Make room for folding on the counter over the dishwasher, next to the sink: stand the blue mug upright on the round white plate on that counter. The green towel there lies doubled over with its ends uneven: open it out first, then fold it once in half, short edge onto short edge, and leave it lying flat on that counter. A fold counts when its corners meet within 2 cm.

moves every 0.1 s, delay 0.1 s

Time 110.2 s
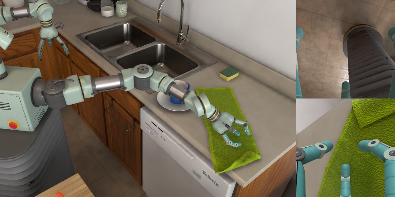C539 R601725465577562485439579512050t500467646i529516647m472516647e497682512 L374703610500600500599500485142t500582647i571459647m429459647e306652592

R503504470
R502501465
R502499463
R501498463
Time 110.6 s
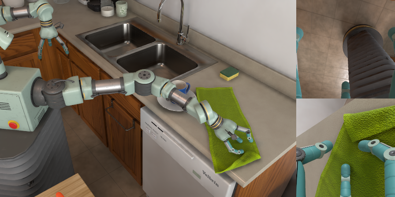C539 R602727455577562485439578512050t500467646i529516647m472516647e499683503 L374703610500600500599500485142t500582647i571459647m429459647e306652592

R501498463
R501495465t500496500i503502500m496502500
R501490468
R498484474500498501500i503502500
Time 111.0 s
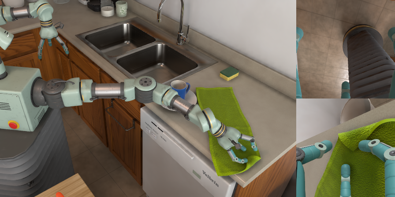C539 R602726444577562485439578512055t500464646i530518647m469518647e500684492 L374703610500600500599500485142t500582647i571459647m429459647e306652592

R493479483500495505500
R487478491501491509500
R482481495501488513500
R480486496501486514500
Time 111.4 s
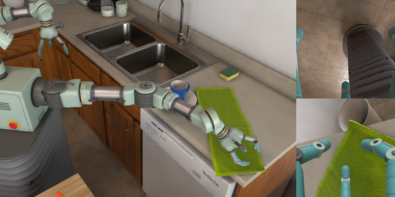C539 R600720440573568492432573507058t500463646i532519647m468518647e499684485 L374703610500600500599500485142t500582647i571459647m429459647e306652592

R480489496501487514500
R484493496501490511500
hold
hold
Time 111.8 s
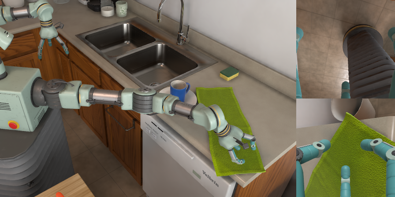C539 R594718439563578500422563499058t500463646i532519647m468518647e498683475 L374703610500600500599500485142t500582647i571459647m429459647e306652592

R497498500
hold
hold
hold
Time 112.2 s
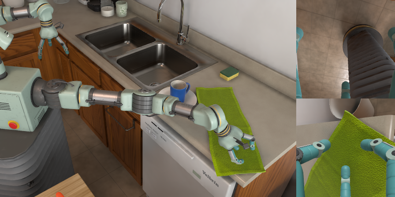C539 R594718439563578501422563499058t500463646i532519647m468518647e498683475 L374703610500600500599500485142t500582647i571459647m429459647e306652592

hold
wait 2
R498499499t500499500i501500500
R499504498500499499500i501501500m499501500
R500511497500499498500t500499500
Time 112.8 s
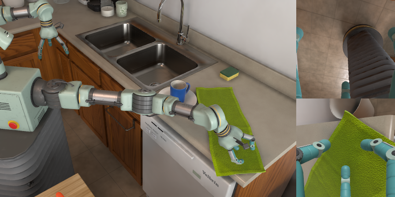C539 R594718439563578501422563499059t500463646i532519647m468518647e498683475 L374703610500600500599500485142t500582647i571459647m429459647e306652592

R500516497500498497500t500499500
R500517497500498497500
R499516497
R499513498
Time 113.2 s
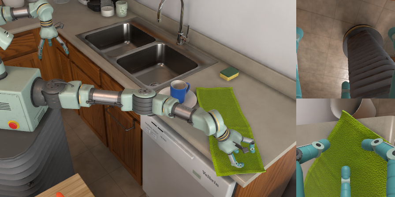C539 R595723438565576502424565497060t500462646i533519647m467519647e498684476 L374703610500600500599500485142t500582647i571459647m429459647e306652592

R499511499500500499500
R498509499
hold
R498502500
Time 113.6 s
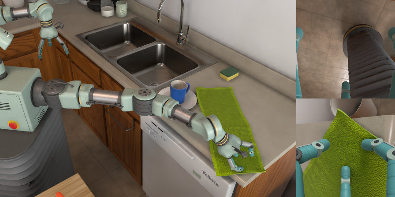C539 R595728438566575502425566497060t500462646i533519647m467519647e498685477 L374703610500600500599500485142t500582647i571459647m429459647e306652592

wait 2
Rm499501500
hold
Ri501501500
hold
R499500499m499502500
hold
R498500500t500502500i497499500m503499500
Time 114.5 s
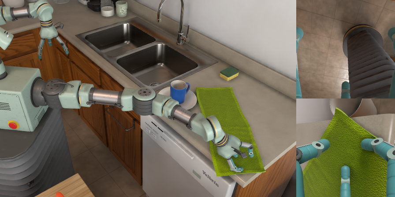C539 R595728438566575502425566497060t500462646i533518646m467518646e498685476 L374703610500600500599500485142t500582647i571459647m429459647e306652592

R498500501t500508498i490495497m510495497
R497501502t500502500i498500500m501500500
R497500502t500508498i490495497m510495497
R496499502t500501501i500500502m500500502
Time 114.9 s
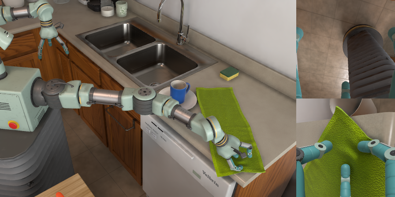C539 R595729439566575502425566497047t500467646i527515645m473515645e499685478 L374703610500600500599500485142t500582647i571459647m429459647e306652592

R496499502t500504499i495497499m505498499
R497500503t500511497i487493495m513493495
R497500503t500501501i501501501m499501501
R497500503t500504499i495498499m505497499
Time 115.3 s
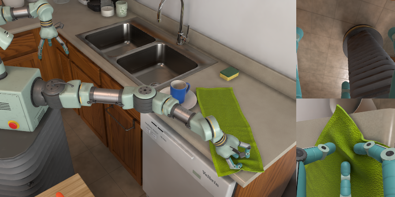C539 R594729440566575502425566497029t500475644i519510643m482510643e499684480 L374703610500600500599500485142t500582647i571459647m429459647e306652592

R496500503t500498503i504502504m496502504
Rt500501501i499500502m500500502
R497499503t500501502
R497500503t500504500i497499501m502499501
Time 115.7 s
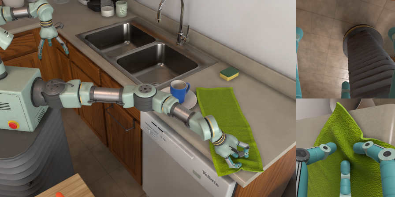C539 R593729441566575502425566497032t500474646i521511646m480511646e499684482 L374703610500600500599500485142t500582647i571459647m429459647e306652592

R497500503t500505500
R497500503t500505500i496499500m503499501
R497500502t500502499i497500499m502500499
R497500502t500509497i488495495m511495495
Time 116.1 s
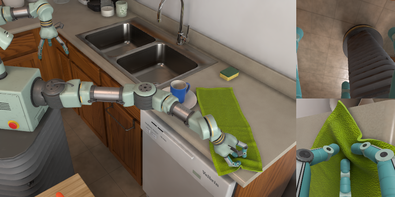C539 R593730442566575502425566497022t500480646i517508646m484508646e499684484 L374703610500600500599500485142t500582647i571459647m429459647e306652592

R497500502t500503501i498500501m502500501
R497500503t500502501i499500502m501500502
R497500503t500502501i500500502m500500502
R497500502t500505500i497499501m502499501
